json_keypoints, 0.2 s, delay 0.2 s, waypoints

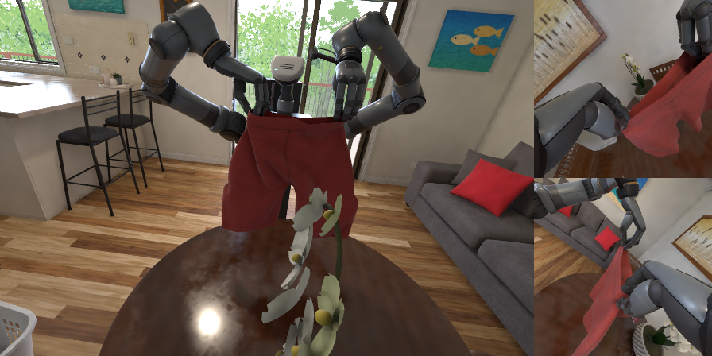R 454 -164 1198, 6 17 -98, 28 94 18, 0, tips 16 43 122, 24 53 126, 6 53 124, -13 48 121. L 457 50 1214, 18 -3 -98, -97 17 -18, 0, tips 15 -48 120, 24 -56 125, 6 -56 125, -13 -48 121. Camera 1040 -212 1327, -88 14 -45, 12 99 9
{"right": {"points": [446.9, -184.0, 1316.2, 451.3, -173.6, 1196.4, 456.9, -154.7, 1199.9], "thumb": [16.1, 42.9, 122.2], "index": [24.0, 53.2, 125.5], "middle": [5.6, 52.6, 124.0], "ring": [-12.6, 47.8, 121.5]}, "left": {"points": [435.7, 54.2, 1332.2, 447.4, 52.0, 1212.3, 466.8, 48.6, 1216.0], "thumb": [15.4, -47.9, 120.5], "index": [24.2, -55.5, 125.2], "middle": [5.6, -55.7, 125.2], "ring": [-12.6, -47.9, 121.1]}}

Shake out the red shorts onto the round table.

{"right": {"points": [492.3, -183.0, 1312.8, 495.4, -172.9, 1192.9, 501.0, -154.0, 1196.3], "thumb": [21.0, 71.1, 107.5], "index": [21.9, 31.6, 115.0], "middle": [5.6, 43.4, 119.7], "ring": [-12.8, 48.1, 121.3]}, "left": {"points": [480.4, 55.4, 1329.6, 491.3, 53.0, 1209.7, 510.8, 49.7, 1213.2], "thumb": [21.2, -71.3, 107.6], "index": [22.2, -34.3, 115.1], "middle": [5.6, -45.5, 119.8], "ring": [-12.9, -49.8, 121.1]}}
